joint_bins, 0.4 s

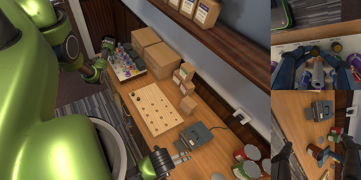R joints 6 -29 141 0 -109 0, 362 -247 207, 68 -7 -73, 73 -8 68, 126, tips 0 -75 146, 12 74 147, -12 74 147. L joints 55 20 75 -14 -61 -156, 384 691 94, -2 -6 -100, 24 97 -7, 16, tips 0 16 144, 12 -18 146, -12 -16 146. Torso joints 781. Base. Camera 143 -291 996, 25 53 -81, 90 -44 -2

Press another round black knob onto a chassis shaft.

128 128 128 128 128 128 255 128 128 128 128 128 128 128 128 128 128 128 124 127 131 129 1 128 127 127 128 130 126 128 129 127 128 128 128 128
